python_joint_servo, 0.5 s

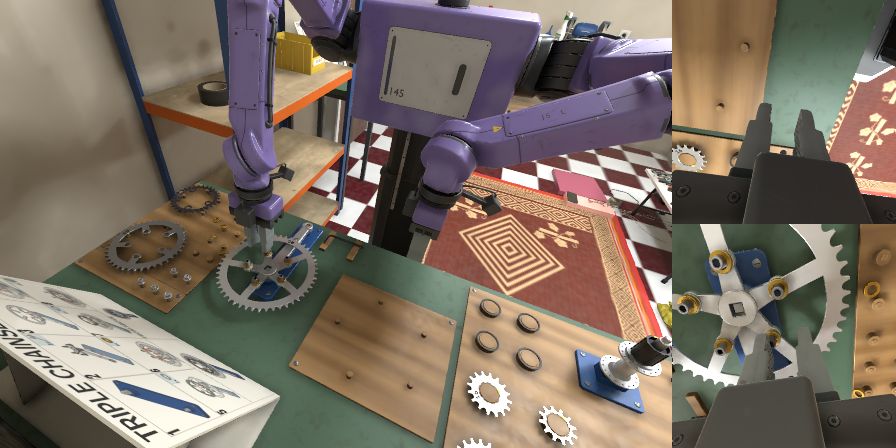R joints 131 3 8 108 -14 -28 28, 466 -221 71, 1 0 -100, 3 -100 0, 25. L joints 113 35 54 125 -66 -71 13, 374 87 127, 0 -1 -100, -100 -1 0, 24. Torso joints 817. Base. Camera 840 99 546, -70 -28 -65, -43 90 8
right.servo_j([2.284, 0.047, 0.138, 1.887, -0.242, -0.491, 0.487])
right.gripper.move(0.025)
left.servo_j([1.976, 0.610, 0.948, 2.180, -1.152, -1.246, 0.234])
left.gripper.move(0.024)
torso.move(0.817)
base.move(0.000, 0.000, 0.000)

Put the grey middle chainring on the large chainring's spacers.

right.servo_j([2.277, 0.421, 0.047, 1.752, -0.457, -0.657, -0.017])
right.gripper.move(0.036)
left.servo_j([1.977, 0.612, 0.947, 2.182, -1.153, -1.245, 0.234])
